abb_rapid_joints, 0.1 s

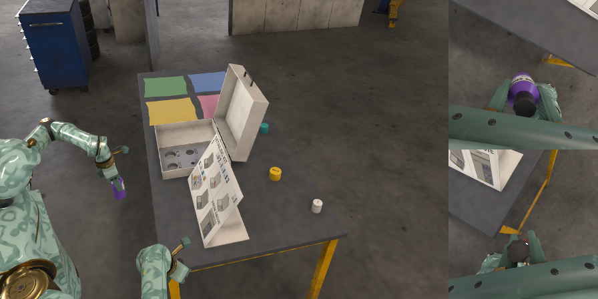R joints 104 67 -109 134 -140 70 -145, 442 -230 182, 46 19 -87, 37 -93 -1, 18. L joints 86 61 -75 133 117 -113 102, 397 236 214, 18 -2 -98, -9 -100 0, 44. Torso joints 333. Base. Camera 203 -811 1160, 44 65 -61, 83 -55 1
T_ROB_R: MoveAbsJ [104.1,66.7,-108.8,134.2,-140.0,70.3,-144.9], vmax, fine, tool0;
T_ROB_R: g_MoveTo 17.9;
T_ROB_L: MoveAbsJ [85.6,61.1,-75.5,132.5,116.5,-113.0,101.5], vmax, fine, tool0;
T_ROB_L: g_MoveTo 44.3;
Set_torso [332.5];
Set_base [0.0,0.0,0.0];

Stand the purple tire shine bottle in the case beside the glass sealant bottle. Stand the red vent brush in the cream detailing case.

T_ROB_R: MoveAbsJ [104.1,66.7,-108.8,134.2,-140.1,70.4,-144.8], vmax, fine, tool0;
T_ROB_R: g_MoveTo 14.9;
T_ROB_L: MoveAbsJ [85.6,61.2,-75.4,132.5,116.6,-113.1,101.5], vmax, fine, tool0;
T_ROB_L: g_MoveTo 41.4;
Set_base [16.6,38.6,-1.1];
